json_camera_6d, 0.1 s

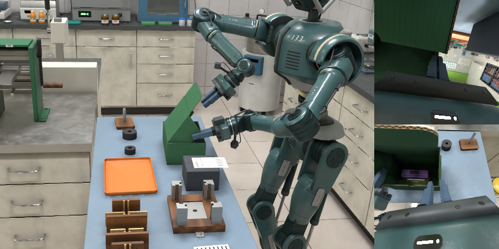R 71 -86 1920, -75 64 16, -28 -53 80, 16. L 30 42 1758, -97 26 0, 9 35 -93, 2. Base. Camera 1656, 4 -93 -37
{"right": {"position": [0.071, -0.086, 1.920], "rotation": [-0.598, -0.554, -0.579, -0.282, -0.531, 0.799], "gripper": 0.016}, "left": {"position": [0.030, 0.042, 1.758], "rotation": [0.241, 0.901, 0.362, 0.094, 0.349, -0.932], "gripper": 0.002}, "base": [0.000, 0.000, 0.000]}

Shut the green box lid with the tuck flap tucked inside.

{"right": {"position": [0.082, -0.107, 1.895], "rotation": [-0.601, -0.423, -0.678, -0.388, -0.587, 0.710], "gripper": 0.056}, "left": {"position": [0.027, 0.045, 1.756], "rotation": [0.256, 0.900, 0.352, 0.111, 0.334, -0.936], "gripper": 0.000}, "base": [0.000, 0.000, 0.000]}
